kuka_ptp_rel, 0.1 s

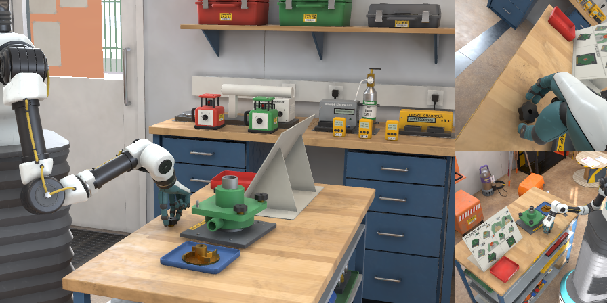R joints -4 17 116 36 -79 -31, 390 -238 22, 0 0 -100, 76 64 0, 43, tips 15 18 125, 24 75 125, 7 76 126, -10 40 66, -22 39 60. Torso joints 461. Base. Camera -380 -1958 615, 48 86 -20, 87 -49 1

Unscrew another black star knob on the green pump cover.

PTP_REL {A1 0.59, A2 1.08, A3 1.65, A4 0.81, A5 -1.55, A6 1.64}
GRIP(37.0)
SET_thumb({thumb_x 0.0, thumb_y 5.1, thumb_z 0.0})
SET_index({index_x -0.5, index_y -5.4, index_z 0.0})
SET_middle({middle_x 0.0, middle_y -5.6, middle_z 0.0})
